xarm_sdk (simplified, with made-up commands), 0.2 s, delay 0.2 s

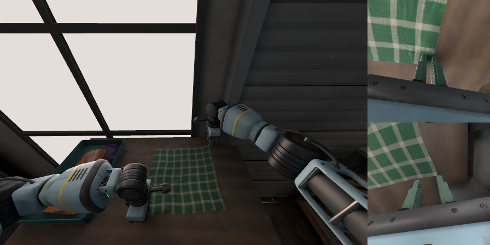R 652 -142 57, -1 1 -100, 100 0 -1, 33. L 342 138 14, -5 0 -100, -100 0 5, 10. Base. Head 0 38. Camera 187 0 554, 79 0 -61, 0 -100 0
right.set_servo_cartesian([652.2, -142.3, 57.2, -179.3, -0.8, 90.3])
right.set_gripper_position(255)
left.set_servo_cartesian([342.0, 138.3, 14.1, 177.2, 0.1, -90.0])
left.set_gripper_position(74)
base.move(0.0, 0.0, 0.0)
head.move(0.1, 37.9)

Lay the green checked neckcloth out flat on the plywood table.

right.set_servo_cartesian([652.4, -142.3, 56.6, -179.3, -0.8, 90.3])
left.set_servo_cartesian([332.3, 138.4, 7.8, 177.0, 0.1, -90.1])
left.set_gripper_position(148)
base.move(0.0, 0.1, 0.0)
